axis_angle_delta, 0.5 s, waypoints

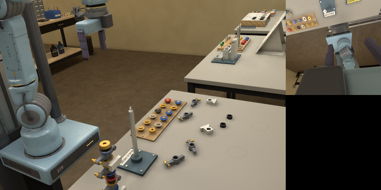R 397 62 463, 0 0 -100, 0 -100 0, 72. Base. Camera 913 -563 666, -47 77 -43, 87 49 -9

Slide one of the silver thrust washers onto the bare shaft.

position: 0.0 0.2 0.0; rotation: -0.99 0.13 0.05 0.1
base: 0.1 10.5 0.1
